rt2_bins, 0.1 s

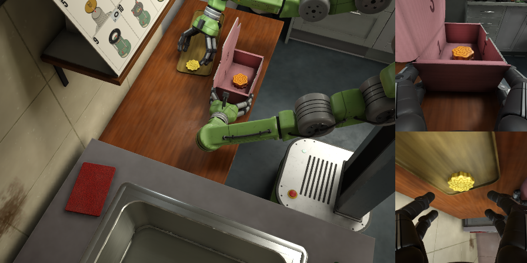R 696 25 884, 21 60 -78, -95 33 0, 88, tips 18 -52 147, 18 52 146, -18 52 147, -18 -52 147. L 507 122 848, 1 -95 -31, -100 -1 0, 114, tips 18 65 147, 18 -64 147, -18 -65 148, -18 65 148. Base. Camera 342 874 1831, 19 -49 -85, -93 -37 0

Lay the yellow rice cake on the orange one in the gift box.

0 128 130 126 129 128 131 78 128 128 128 128 128 128 128 128 128 128 128 128 128 128 128 128 128 128 54 128 128 128 128 128 128 128 128 128 128 128 128 128 128 128
